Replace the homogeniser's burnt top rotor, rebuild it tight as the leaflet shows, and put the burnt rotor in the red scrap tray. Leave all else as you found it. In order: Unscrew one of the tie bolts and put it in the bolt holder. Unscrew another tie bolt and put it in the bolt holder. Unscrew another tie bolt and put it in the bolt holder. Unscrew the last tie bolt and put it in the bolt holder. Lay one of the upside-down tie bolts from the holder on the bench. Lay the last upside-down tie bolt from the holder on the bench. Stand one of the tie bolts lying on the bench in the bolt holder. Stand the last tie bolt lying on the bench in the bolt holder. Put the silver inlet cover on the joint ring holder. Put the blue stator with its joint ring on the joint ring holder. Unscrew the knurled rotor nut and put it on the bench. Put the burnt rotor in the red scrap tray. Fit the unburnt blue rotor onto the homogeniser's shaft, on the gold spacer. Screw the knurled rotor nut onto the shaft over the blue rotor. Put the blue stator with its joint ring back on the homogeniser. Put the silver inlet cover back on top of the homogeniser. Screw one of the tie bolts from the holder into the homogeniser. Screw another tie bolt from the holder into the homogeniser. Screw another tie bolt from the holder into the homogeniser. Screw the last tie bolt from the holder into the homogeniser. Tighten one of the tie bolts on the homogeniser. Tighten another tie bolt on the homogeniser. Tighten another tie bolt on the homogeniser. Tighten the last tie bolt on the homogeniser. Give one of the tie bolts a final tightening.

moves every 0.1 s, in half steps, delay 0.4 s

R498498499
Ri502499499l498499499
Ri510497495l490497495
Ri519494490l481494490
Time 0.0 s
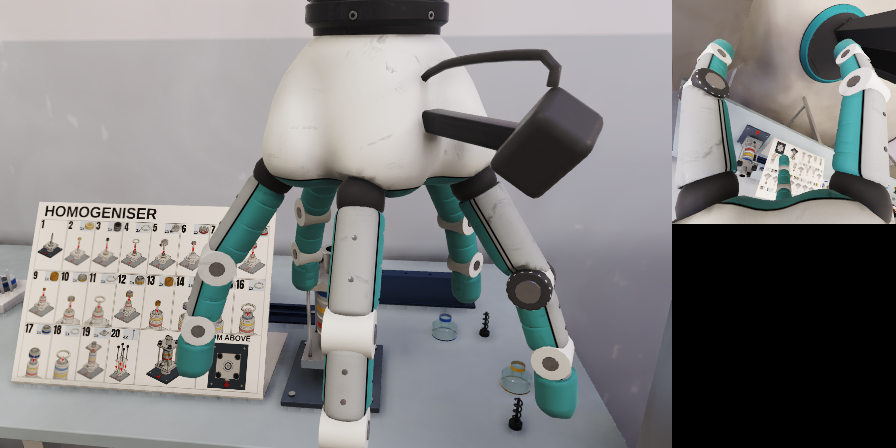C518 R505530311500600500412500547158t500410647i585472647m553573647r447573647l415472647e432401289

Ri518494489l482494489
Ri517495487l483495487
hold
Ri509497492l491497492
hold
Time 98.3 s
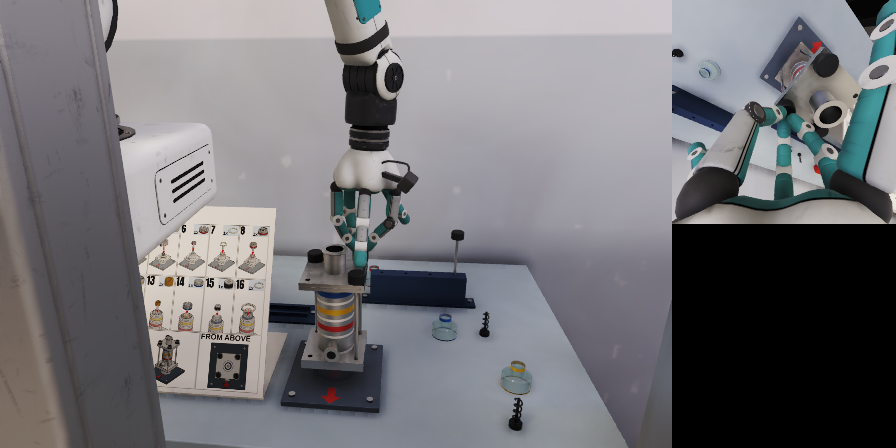C518 R510568439494600496402495520003t500492645i613464629m506510647r494508646l387463629e479419401

hold
R498516495m506503504
Rt500492504r502501500
R498516495t500490504m508504503r501502500
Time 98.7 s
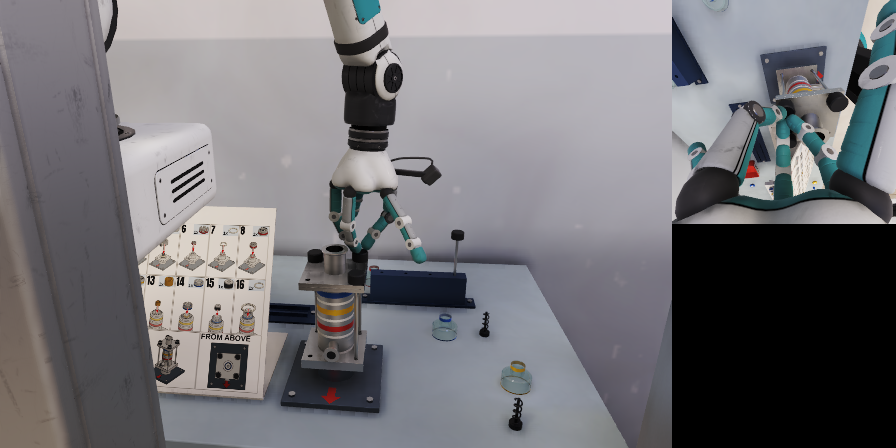C518 R510568439494600496415493447005t500492645i613464629m504510646r492508646l387463629e479419401

R498500495502498496500t500485504m511507503r499505500
R497482494506498494500t500480504m514511503r497508500
R498470495506504492500t500484501m512513501r496509500
R498466495506514492500t500494498m505507498r494510500
R497476496503542495500t500500498m500502498r496507501
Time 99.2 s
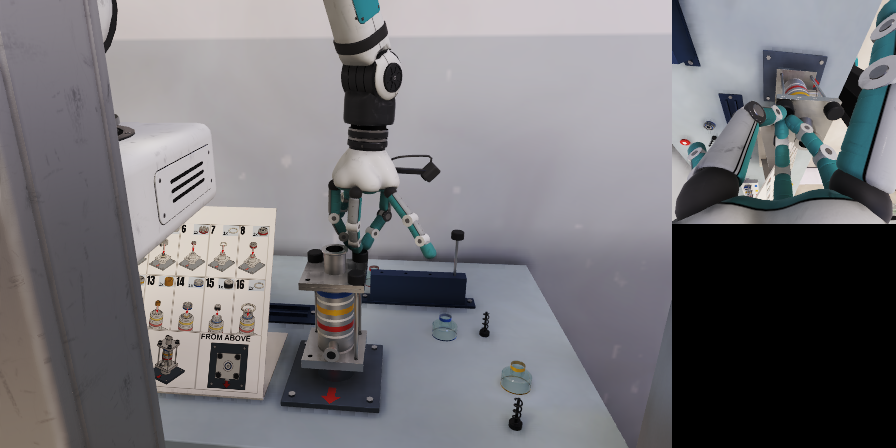C518 R510568439495600496418493443006t500491645i613464629m504510646r491508646l387463629e478418401

R498490499501574498500t500502499
R500498500500594500500
R501500498500602500500
R499500497500604500500
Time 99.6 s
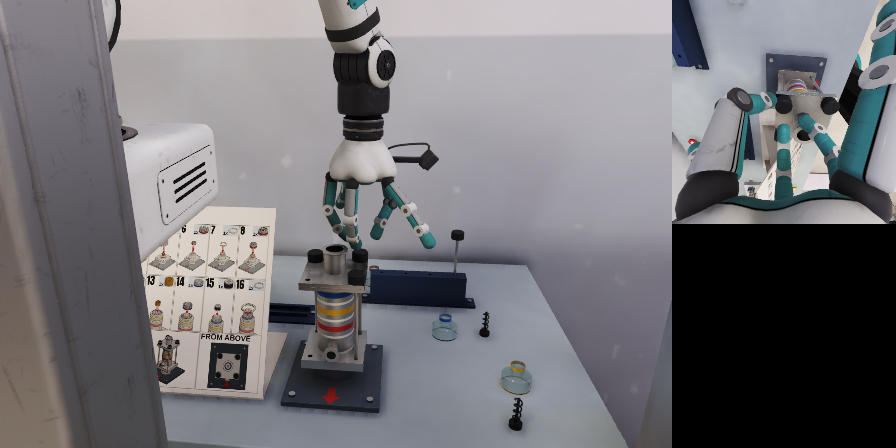C518 R510562438500600500413500450036t500472647i613464629m517522647r486518646l387463629e474414397

R499500497500604500500
R499500497500596500500
R499504497500582500500
R499520497500552500500
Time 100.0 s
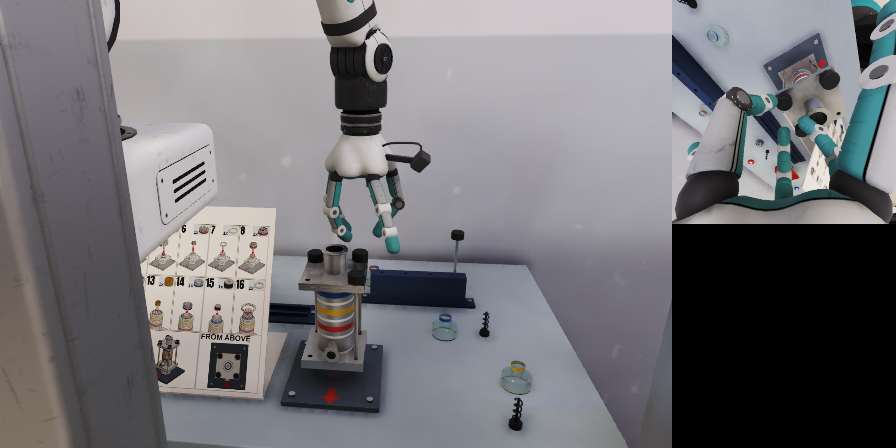C518 R510562439500600500401500517036t500474647i613464629m516521647r485521647l387463629e474414397

R499536497500522500500
R501542498
R501540498
R499524497
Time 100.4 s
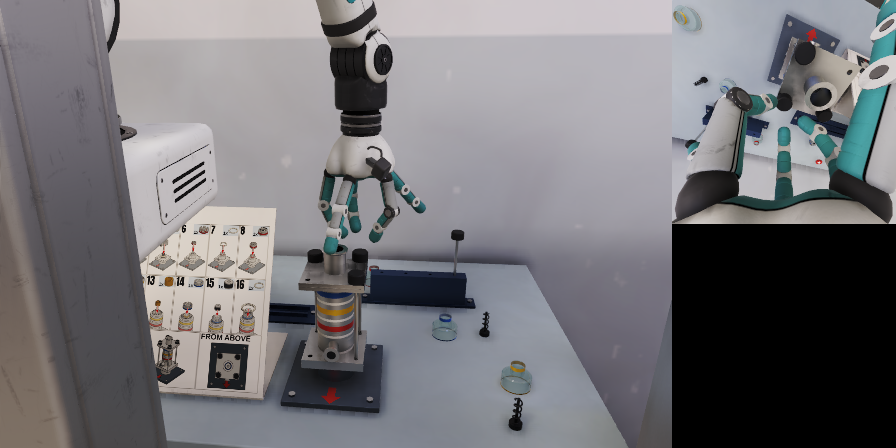C518 R509563439500600500432500573036t500474647i613464629m516521647r485521647l387463629e475415398

R499508497
hold
hold
hold
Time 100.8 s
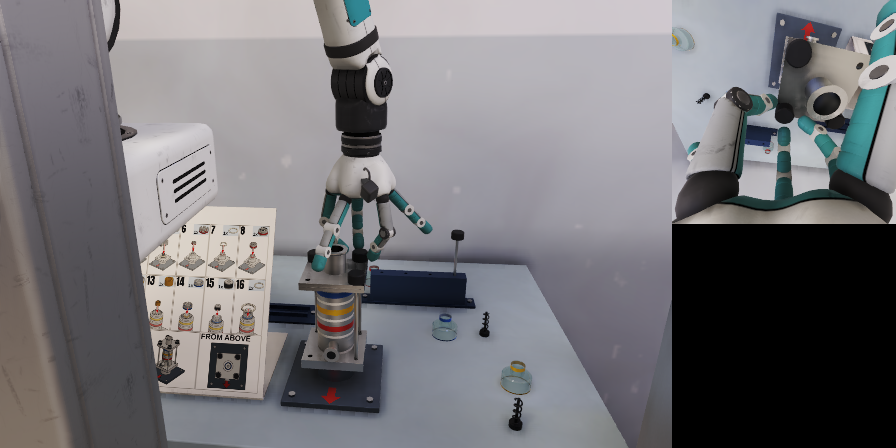C518 R510572439500600499436500577036t500474647i613464629m516521647r485521647l387463629e478419402

hold
hold
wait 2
Rt500502500m499499500r501499500
Rt500505500m497496500r503496500
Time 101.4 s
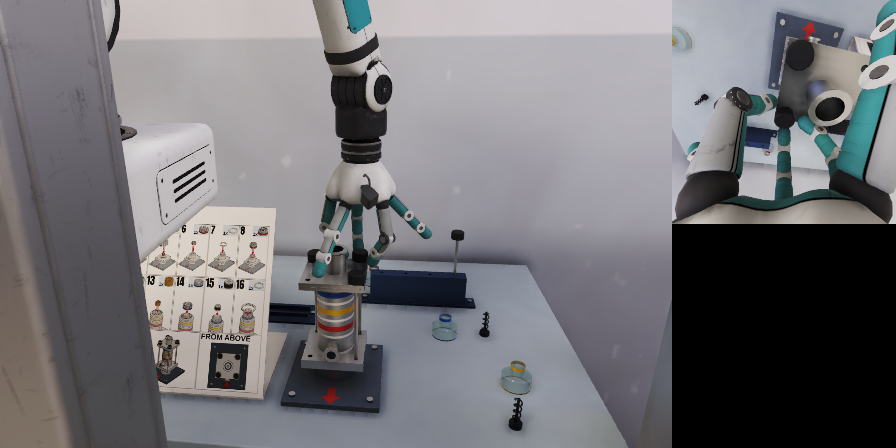C518 R510572439500600500436500576036t500474647i613464629m516521647r485521647l387463629e479419402

Rt500506500m496496500r503495500
Rt500506500m496495500r503495500
Rt500505500m496495500r503495500
Rt500505498i499500501m497496498r503496498l501500501
Rt500512493i496501503m494491494r507491494l503501503
Rt500516490i494502505m492488491r509488491l507502506
R499496497t500514492i494502505m493490493r508490493l507502506
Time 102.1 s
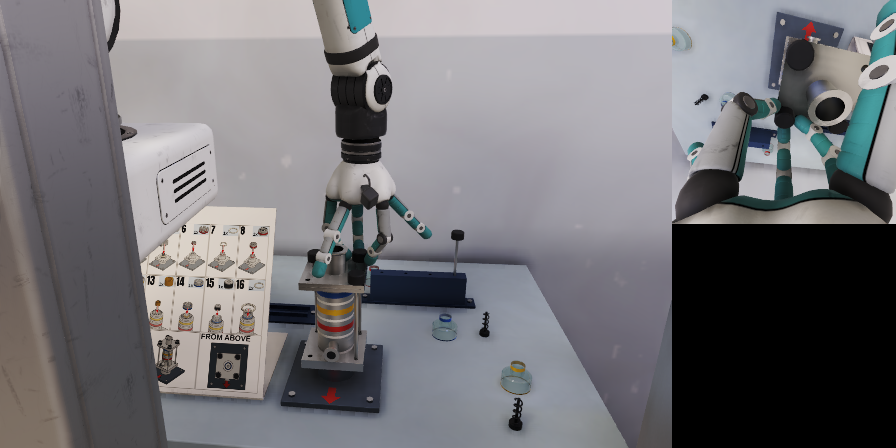C518 R510572439500600500436500576023t500481647i613464629m512516647r488516647l387463629e479419402

R499478497t500515491i494502505m492488492r508488492l506502505
R499452497t500517490i494502505m490487491r509487491l506502505
R499420497i494502504l506502505
R499396497i494502504r510487491l505502504
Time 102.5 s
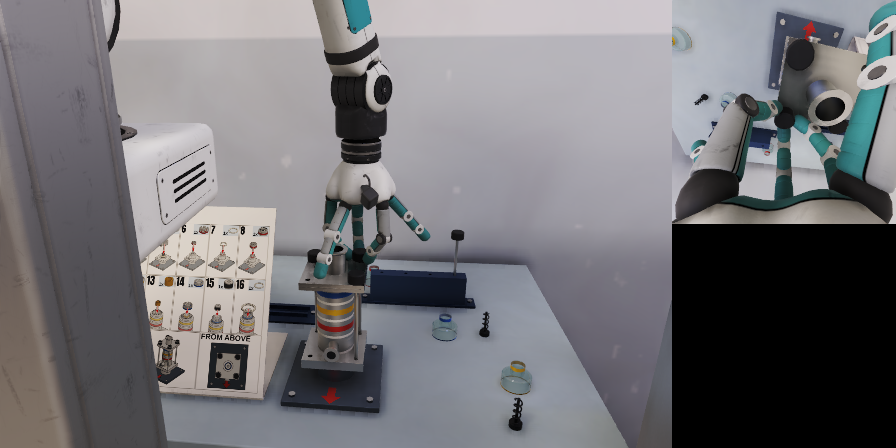C518 R510572439500600500436500576019t500483646i607465633m511515646r490514646l393465634e478419402

R499384497502500501500i494502504l503501502
R498384499i493502504
R501398503500502500500i493502504
R507416508500504500500i493502504
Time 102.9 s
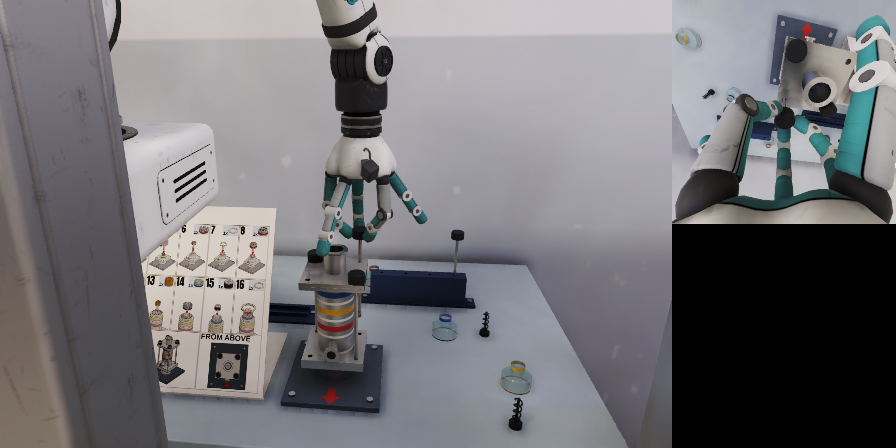C518 R510557438500600500436500576019t500483646i600467639m511515646r490514646l399467639e471411393

R520452527499512502500
R536488547499520502500
R552520571499530502500
R564536589500538500500
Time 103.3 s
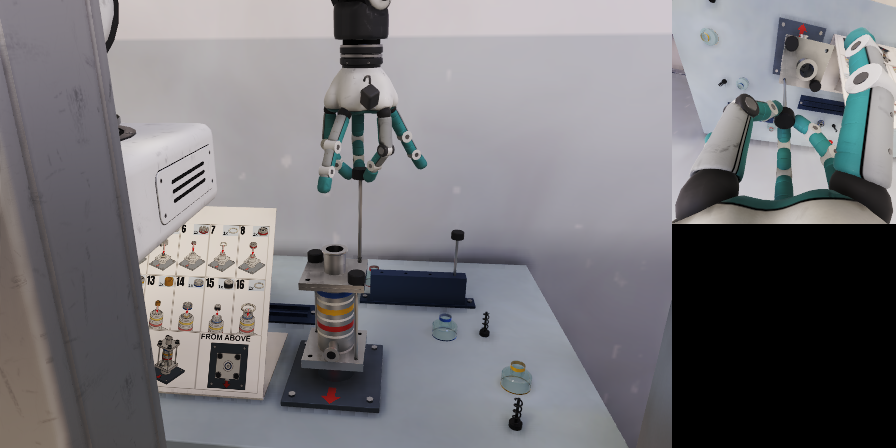C518 R510535439501600501437500577019t500483646i592470643m511515646r490514646l403469642e461403382

R571544597500542500500
R572544598501542498500
R571544597501544498500
R571544597503544499500
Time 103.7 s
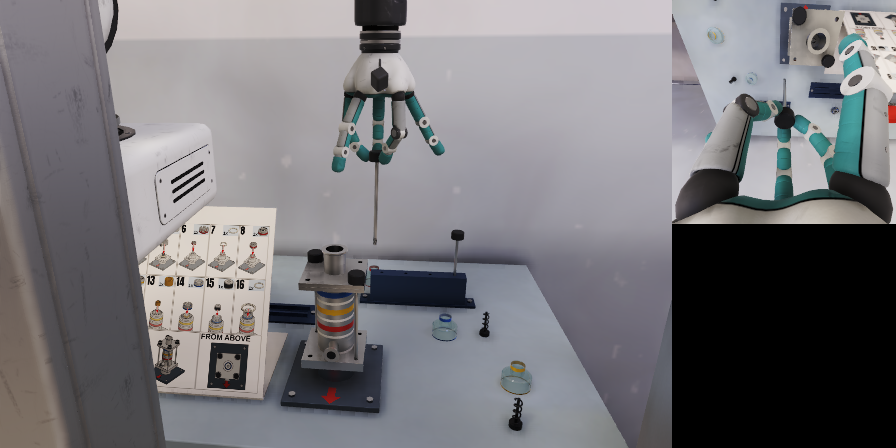C518 R520537453500600500454500589019t500483646i590471645m511515646r490514646l403469642e470410393

R571544597503544499500
R568544593503542499500
R555552575501534498500
R538560552501524498500
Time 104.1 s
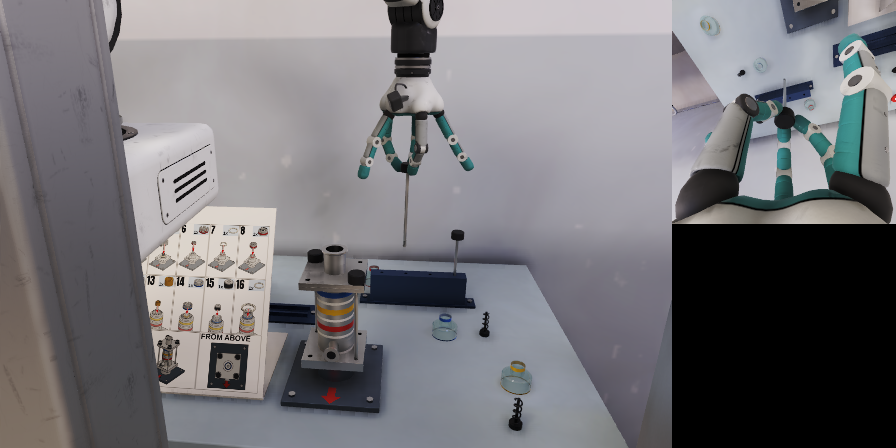C518 R535547475499600499484500599019t500483646i590471645m511515646r490514646l403469642e482427409

R521560529504512497500
R508552511504504497500
R500530500
R496510498
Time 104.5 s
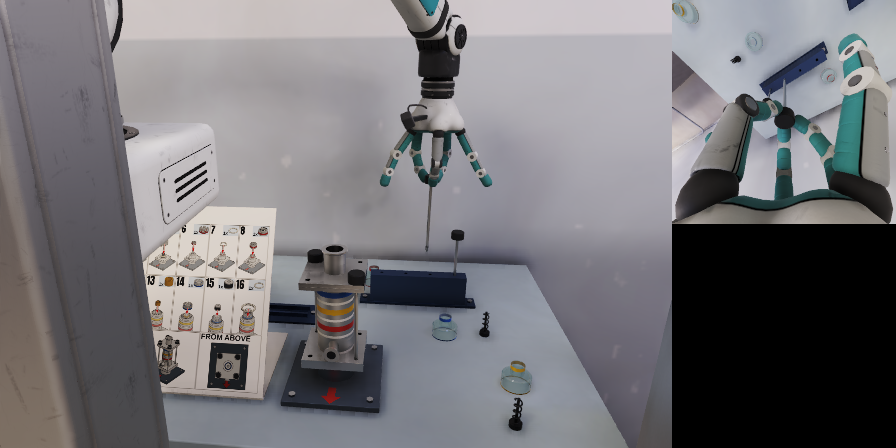C518 R547556490499600499508501600019t500483646i590471645m511515646r490514646l403469642e489444418

hold
hold
hold
hold
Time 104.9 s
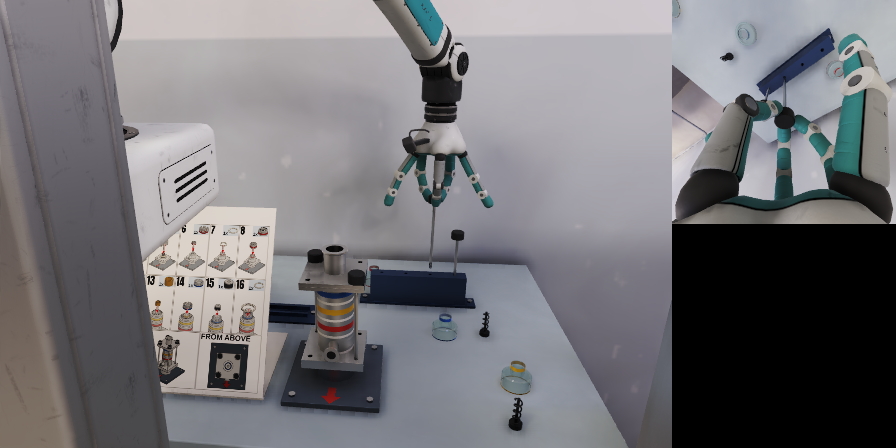C518 R549566493500600500512500599019t500483646i590471645m511515646r490514646l403469642e492455422

hold
hold
hold
R498496499
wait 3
Rr509486491
R497500496
R497510496
R497520496498500499500
R499522497
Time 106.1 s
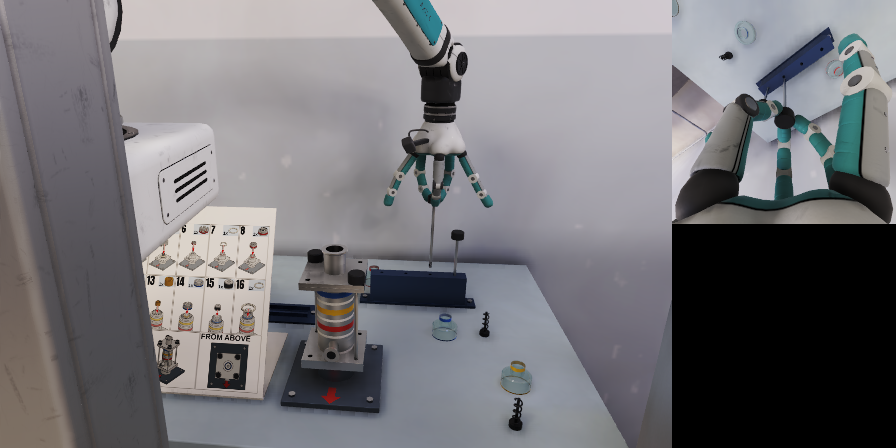C518 R548566493500600500511500599019t500483646i590471645m511515646r490514646l403469642e492455422

R498518499
hold
R497500496
hold
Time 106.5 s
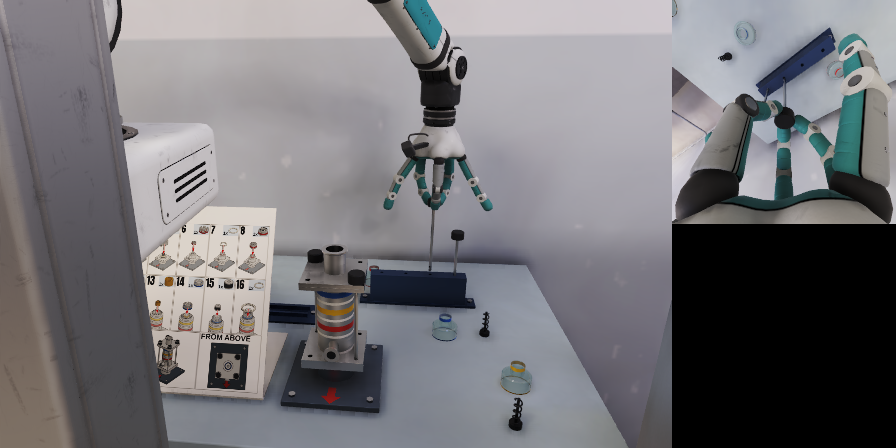C518 R548569493500600500511500599019t500483646i590471645m511515646r490514646l403469642e493457423

hold
R499524497
R498550499
R498560499
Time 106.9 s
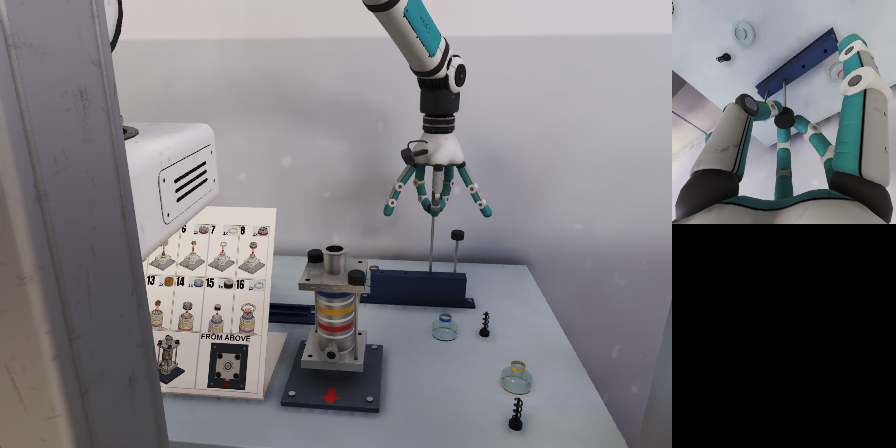C518 R548571493500600500511500599019t500483646i590471645m511515646r490514646l403469642e493458423

R498550499
R497530496
hold
hold
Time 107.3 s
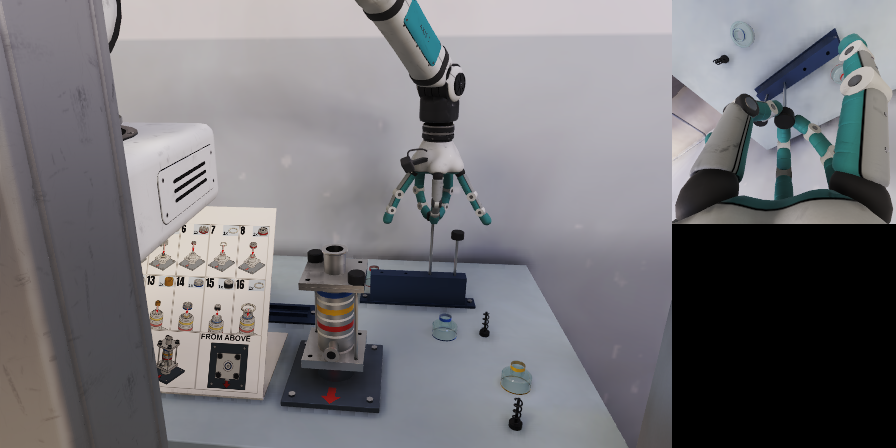C518 R548578493500600499511501599019t500483646i590471645m511515646r490514646l403469642e494464425

Rt500513492m493490494r507489493l498499499
Rt500505498m498496498r503496498l499500500
Rt500499500m500501500r500501500
Rm500501500l501500501
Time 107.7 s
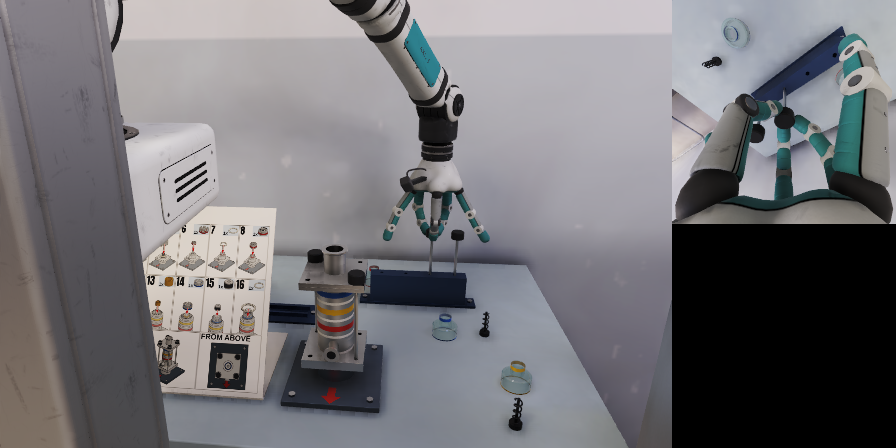C518 R548584493500600499511500599019t500483646i590471645m511515646r490514646l403469642e494467425

Rm500501500r499501500
Rt500500499
Rt500497499i502500499m502502499r498502499l498500499
Rt500493500i509497495m504505500r497505500l494498496
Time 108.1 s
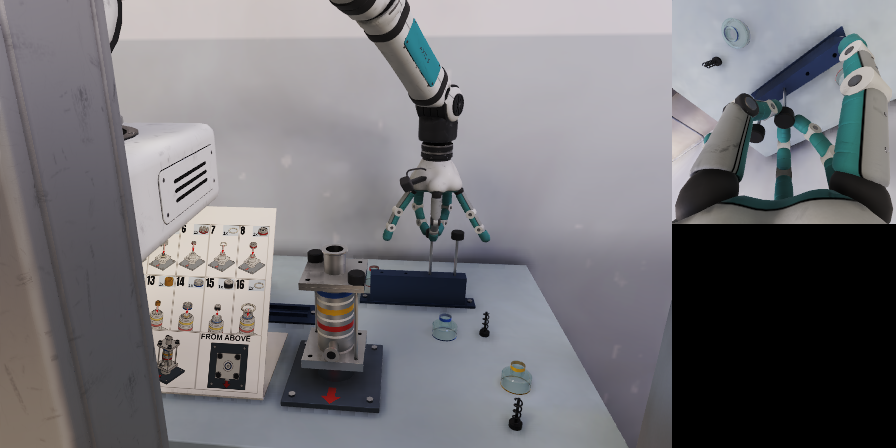C518 R548584493500600500511500599022t500481647i590471645m512516646r489515647l403469642e494466425

Ri513496492l490497492
Ri515495491m502502501l491497493
R499496497i512496491l495498496
R499484497i510497492l490497491
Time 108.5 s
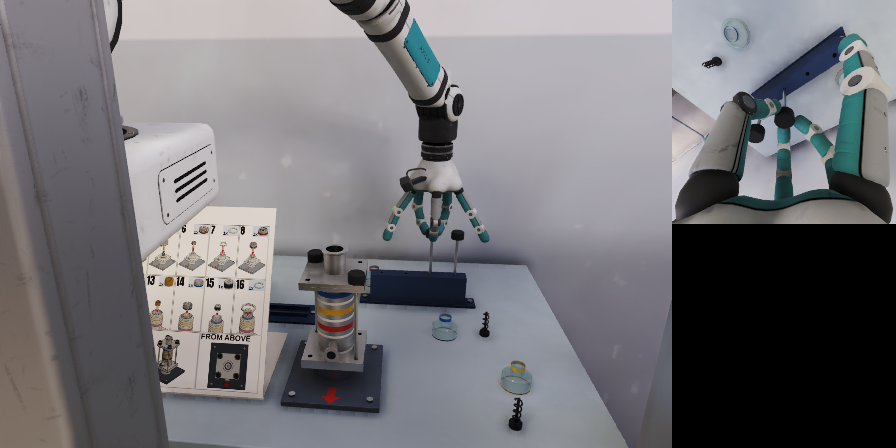C518 R548583493500600500511500599026t500479646i591471645m513518646r488517646l402468641e494466425

R499470497l493498493
R498458499502500501500i504499496l493498494
R498454499i502499498l498499498
R497470496l497499497
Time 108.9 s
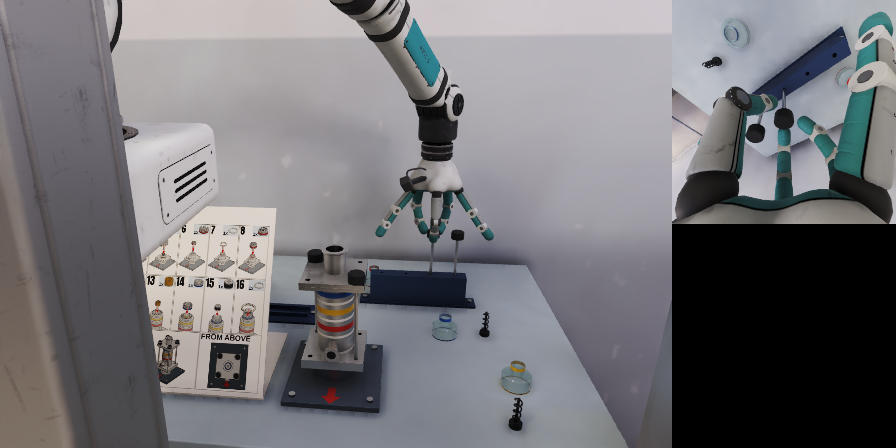C518 R548583493500600500511500599035t500474646i607465634m515521647r485521647l395466636e494466425

Rl496499496
R498498499l496499496
hold
R496496495t500501501m498498500r501498500
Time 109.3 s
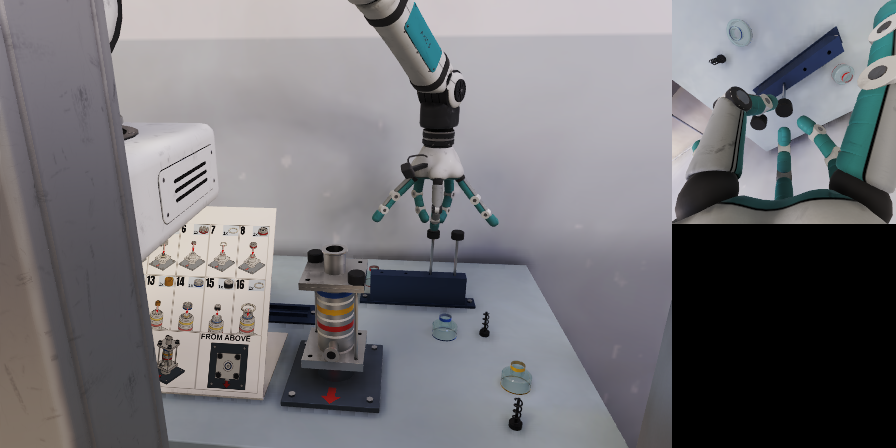C518 R548575493500600500511500599035t500474646i612464630m515521647r485521647l391465633e493460424

R482486483500502500500t500504501m496495500r503495500
R465472468500504500500t500508500m495493500r505493500
R443458449500504500500t500510500m494491500r506491500
R425450432500506500500t500511500m496495500
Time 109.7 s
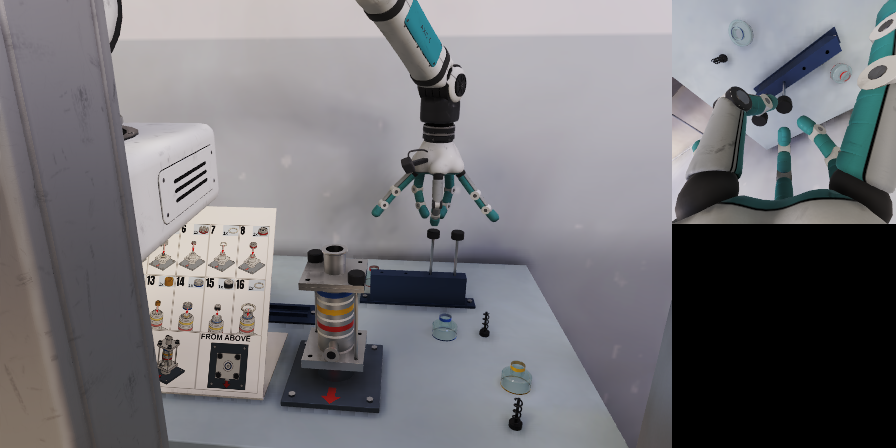C518 R548575493500600500511500599035t500474646i612463629m515521647r485521647l391465632e493460424

R415442422500506500500t500506499m496495499r504495499
R412440419500508500500t500502499m498498499r501498499
R410440418499508502500t500503498i498501502m497496498r503497498l498499498
R410442418497506501500t500501500i501500500m499499500r501499500l496498496
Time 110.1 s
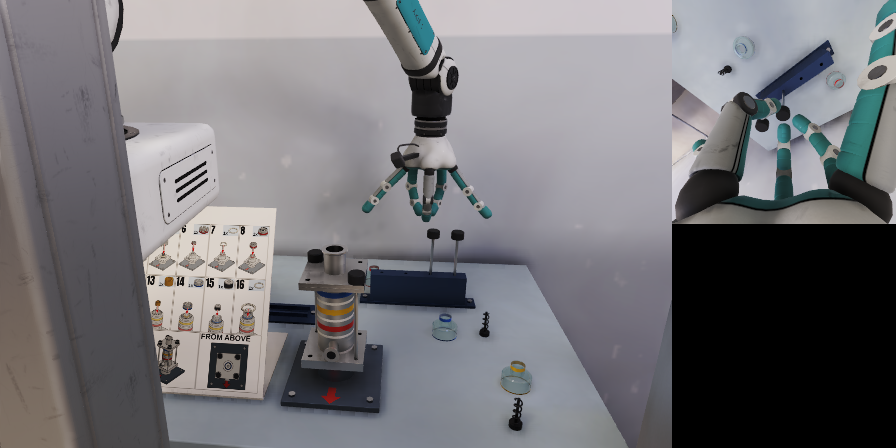C518 R542570487500600500514500599020t500482647i612463629m511514647r489515647l391465633e490448421

R408450417496506500500m499499500r501500500l497499497
R405460415496508500500t500501499i497501503m498498499r502498499l499499499
R405472415495508497500t500500501i499500500m499499500r501500500l497499497
R410486418491508495500t500501500m499499499r501499499l497499497
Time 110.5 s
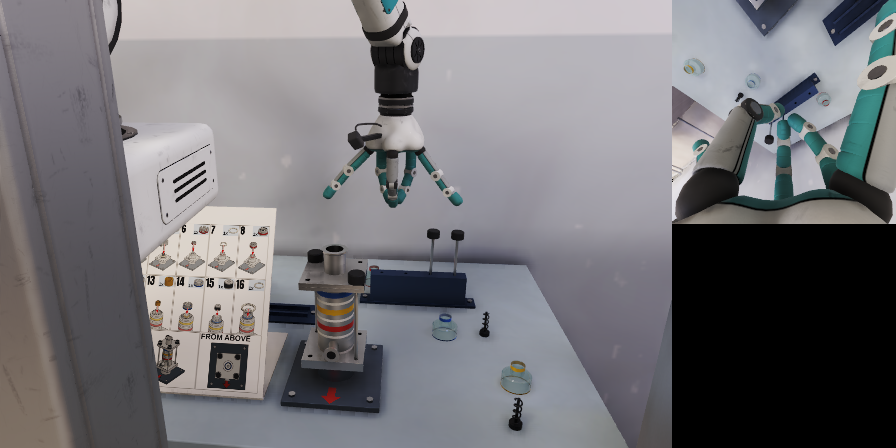C518 R523558470501600501519499598009t500488646i612463630m507510647r492510646l391465633e479425410

R425506432491506495500t500502499i500500499m498498498r502499499l499500499
R447526451495504497500t500501500i504499497m499500500r501500500l497499498
R472552471496502500500t500501499i504499496m498499499r501499499l498499498
R489574487t500501499i502499498m498498499r502499499l500501500
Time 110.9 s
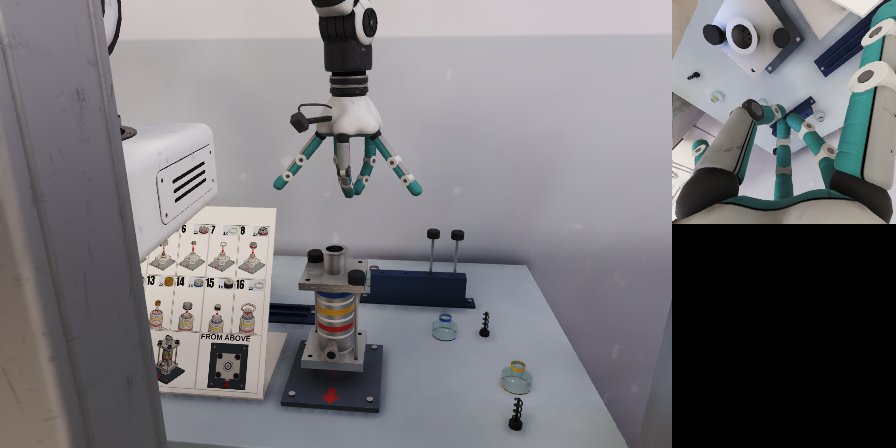C518 R501549450503600498525501597006t500489646i610464632m507509647r493509646l390464632e463408394

R497574496t500499501i504499496m499500500r501500500l498500498
R501560498i504499496
R501542498i504499496l498499498
R500530496500496500500
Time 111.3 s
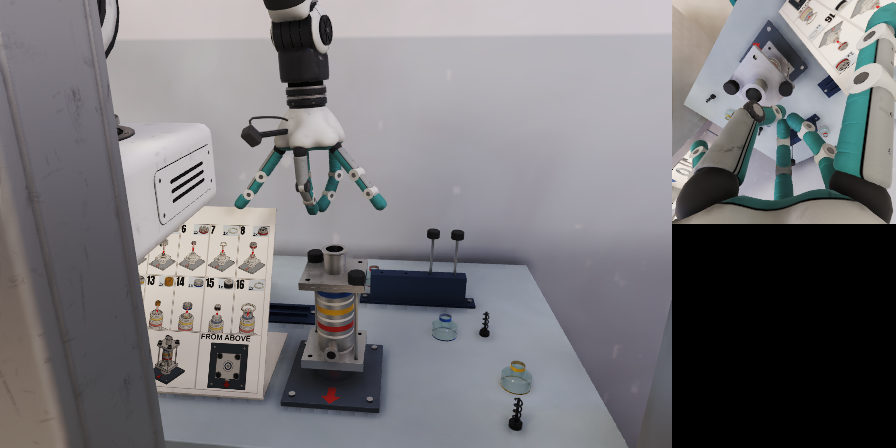C518 R491557441505600494527504596004t500491645i609465633m507508646r493508646l389464630e463410398

R499516497499460502500r501500500
R500514496497420505500
R500514496494398506500r503501501
R501512494494394508500
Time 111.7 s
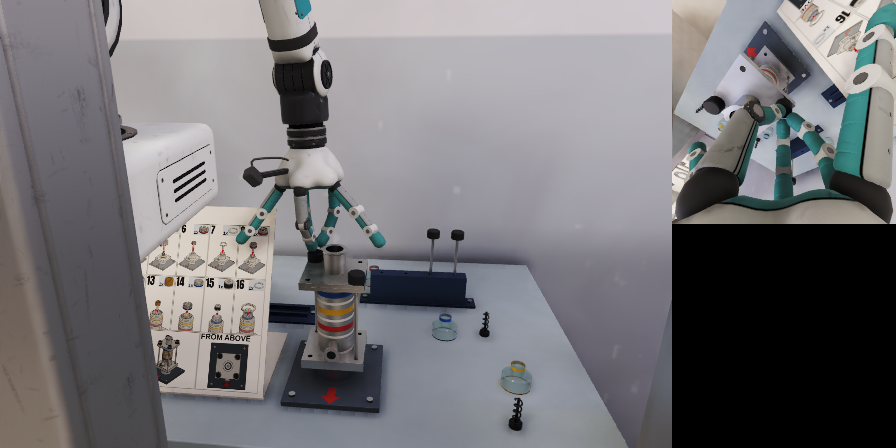C518 R491569442505600494527505596005t500490646i608465633m507508646r493508646l387464629e466415405

R500512496494392508500t500497502r505502500
R501510494494392506500t500495503m501498500
R501510494494392506500t500494504m501497500r506503500
R501510494494394506500t500493504r507503500
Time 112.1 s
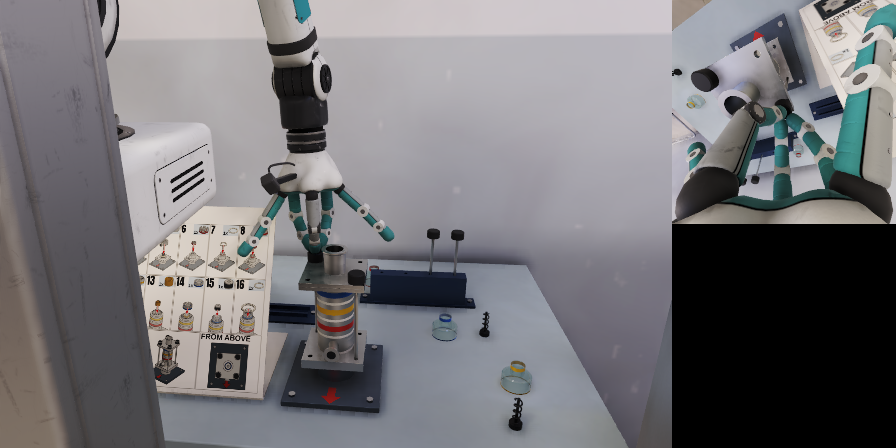C518 R491569442505600494470507595004t500493645i608465633m505510647r491508647l387463629e467416405

R502510496494394506500t500492504
R502510496494392508500t500491505m501496499
R504510497494392508500t500490505r507503499
R504510497494392506500t500489505m500496498
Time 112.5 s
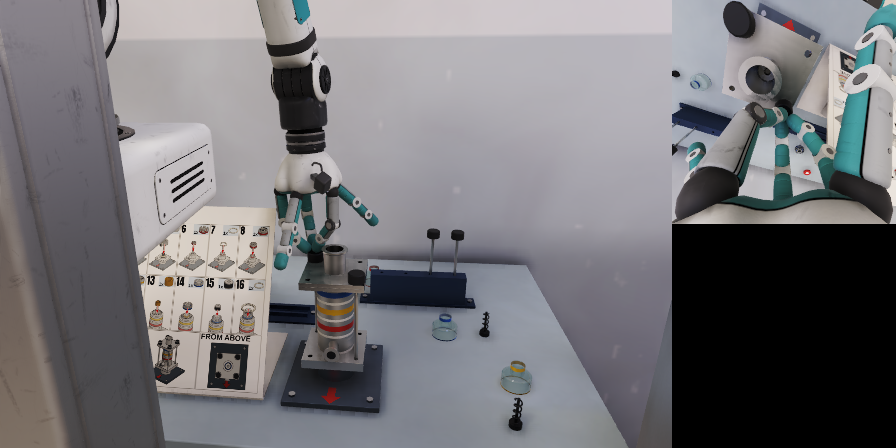C518 R491569441505600494412507546003t500494644i608465633m506510647r491507647l387463629e466416405

R504510497494392506500t500488506r507503499
R504510500494398506500t500487507m499496498
R504510500497432505500t500486507r506503499
R504512502499472502500t500485507
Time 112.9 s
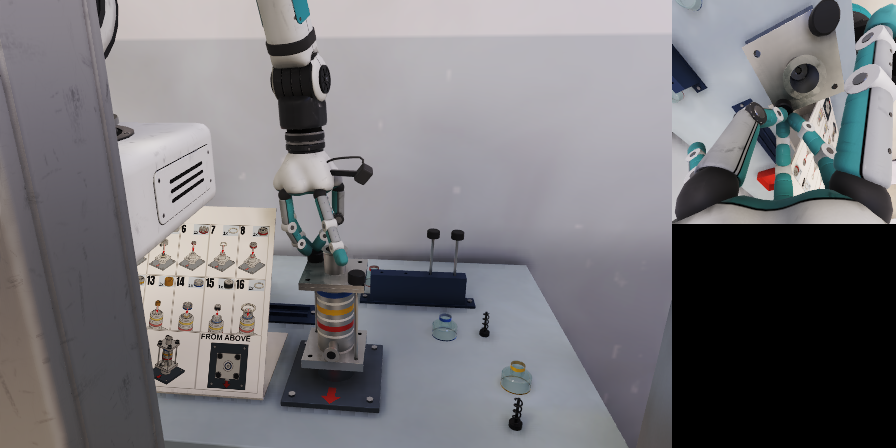C518 R491569441505600494402503480003t500494644i608465633m507510648r493508647l387463629e466416405

R504512502t500484508m497496497
Rt500483508m497495497
R504510502t500482508
R504500502t500481509m498498499
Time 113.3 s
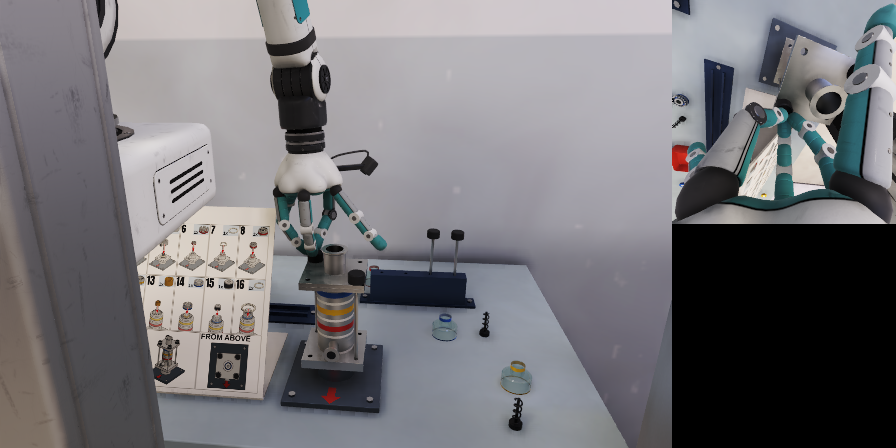C518 R491569441505600494437498422003t500494644i608465633m508509647r494509647l387463629e466416405

R504490502500504500500t500480509m498499499r501499500
R504490502501538498500t500482508r498498500
R503494499503580495500t500499500
R501496498506602494500t500511495
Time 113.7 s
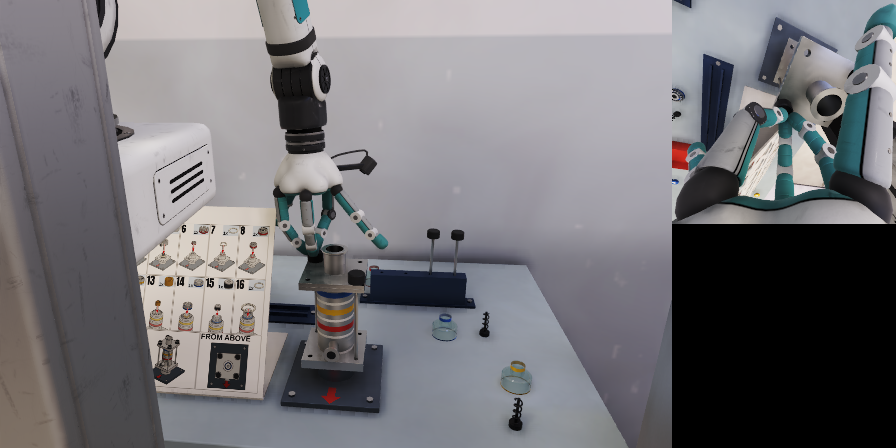C518 R491569441505600494438498422003t500494644i608465633m508509647r496510647l387463629e466416405

R499498497506606494500t500513495
R499498497506606494500t500509496
R501498498506606494500t500504498
R501498498506606494500
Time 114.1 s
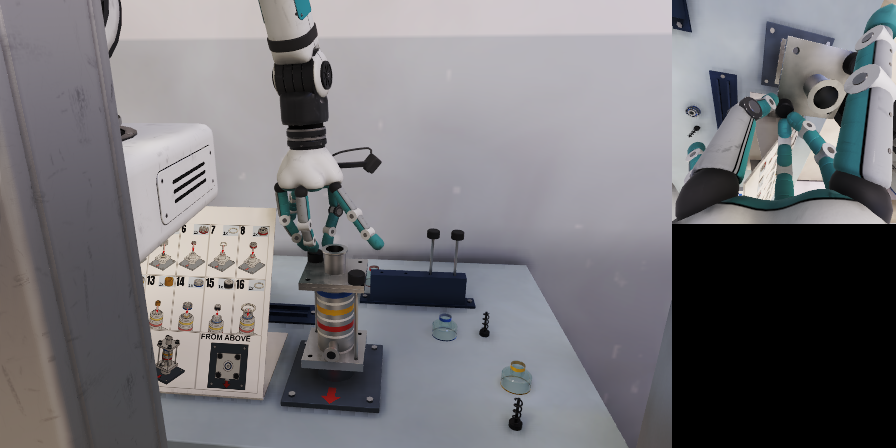C518 R491568441505600494413501451013t500478652i608465633m508508647r494509647l387463629e466415404

R499498497504606493500
R499500497504604493500
R501500498506604494500
R501498498506606494500
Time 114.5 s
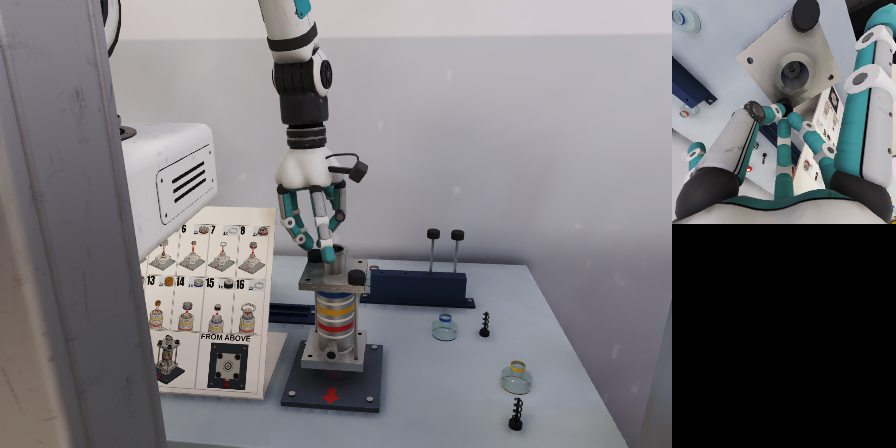C518 R491568441504600494404506527006t500489647i608465633m508508647r493509647l387463629e466415404

R500498496506606494500
R499498497506606494500
R501500498506602494500
R501510498503566495500
